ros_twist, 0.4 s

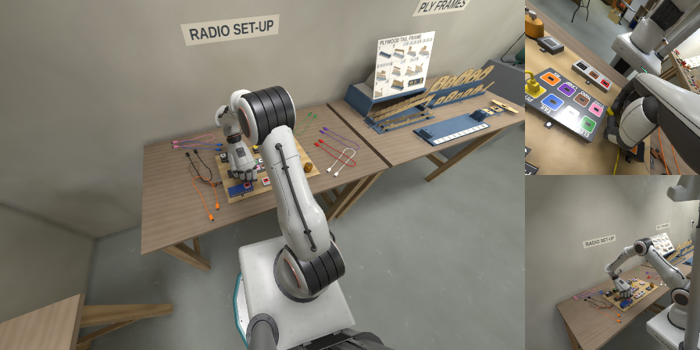R 513 75 9, -1 -3 -100, -98 -18 2, 1, tips 24 49 153, 26 82 155, 9 61 101, -14 57 89, -30 56 81. Base. Camera 12 139 714, 57 -15 -81, -25 -97 0

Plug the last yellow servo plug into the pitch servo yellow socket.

twist: {linear: {x: 0.002, y: 0.000, z: 0.049}, angular: {x: 0.00, y: 0.00, z: 0.00}}
gripper: {position: 0.000}
thumb: {thumb_x: 0.000, thumb_y: 0.002, thumb_z: 0.001}
index: {index_x: 0.002, index_y: -0.003, index_z: 0.001}
middle: {middle_x: 0.000, middle_y: 0.000, middle_z: -0.014}
ring: {ring_x: -0.001, ring_y: 0.002, ring_z: -0.013}
little: {little_x: -0.002, little_y: 0.004, little_z: -0.010}
cmd_vel: {linear: {x: 0.000, y: 0.000}, angular: {z: 0.000}}
